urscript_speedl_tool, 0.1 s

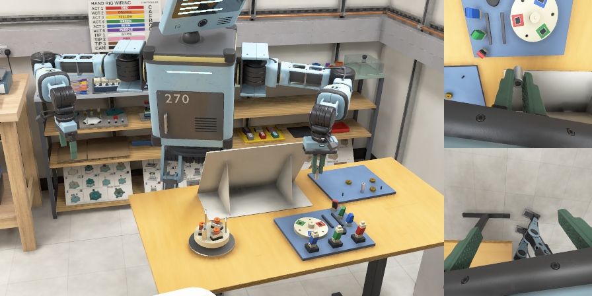R -548 849 1651, -1 100 0, -55 -1 84, 110. L 357 858 1549, 1 100 -1, -100 1 -6, 13. Base. Camera 1074, 1 45 89, 100 -2 0

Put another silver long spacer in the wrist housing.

speedl(in_tool([0.000, 0.000, 0.000, 0.00, 0.00, 0.00]), a=5) # right
rq_move(0) # right
speedl(in_tool([0.095, 0.264, 0.007, 0.00, 0.00, 0.00]), a=5) # left
rq_move(238) # left
set_base([0.000, 0.000, 0.00])
